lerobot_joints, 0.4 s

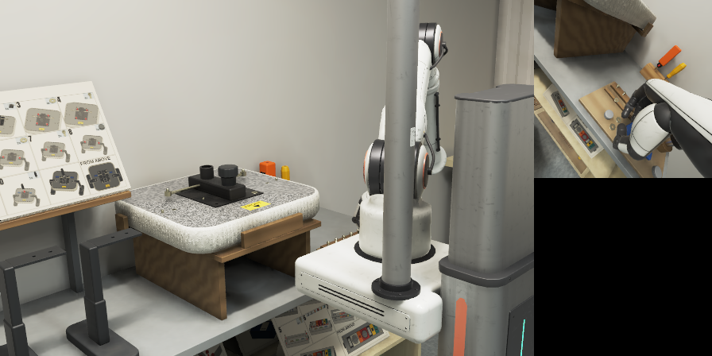R joints 63 43 106 47 53 -148, 416 -391 54, 3 1 -100, 94 35 3, 5, tips 24 47 155, 26 85 157, 8 61 105, -14 57 94, -30 55 85. Torso joints 542. Base. Camera -692 1026 748, 72 -64 -27, -67 -74 -3
{"j1.pos": 63.4, "j2.pos": 43.1, "j3.pos": 106.1, "j4.pos": 47.5, "j5.pos": 52.9, "j6.pos": -148.3, "grip.pos": 4, "thumb_x.pos": 24.2, "thumb_y.pos": 47.3, "thumb_z.pos": 154.6, "index_x.pos": 25.6, "index_y.pos": 85.4, "index_z.pos": 156.8, "middle_x.pos": 8.5, "middle_y.pos": 61.5, "middle_z.pos": 104.7, "ring_x.pos": -14.1, "ring_y.pos": 57.0, "ring_z.pos": 93.8, "little_x.pos": -30.1, "little_y.pos": 54.9, "little_z.pos": 84.6, "t1.pos": 541.7, "forward.pos": 0.0, "left.pos": 0.0, "turn_left.pos": 0.0}

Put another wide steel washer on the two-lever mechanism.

{"j1.pos": 63.4, "j2.pos": 43.7, "j3.pos": 106.1, "j4.pos": 48.1, "j5.pos": 52.5, "j6.pos": -148.9, "grip.pos": 3, "thumb_x.pos": 24.2, "thumb_y.pos": 47.6, "thumb_z.pos": 155.4, "index_x.pos": 25.5, "index_y.pos": 84.6, "index_z.pos": 156.3, "middle_x.pos": 8.3, "middle_y.pos": 61.7, "middle_z.pos": 105.1, "ring_x.pos": -14.2, "ring_y.pos": 57.3, "ring_z.pos": 93.3, "little_x.pos": -29.7, "little_y.pos": 55.0, "little_z.pos": 84.6, "t1.pos": 541.6, "forward.pos": 0.1, "left.pos": -0.1, "turn_left.pos": 0.0}
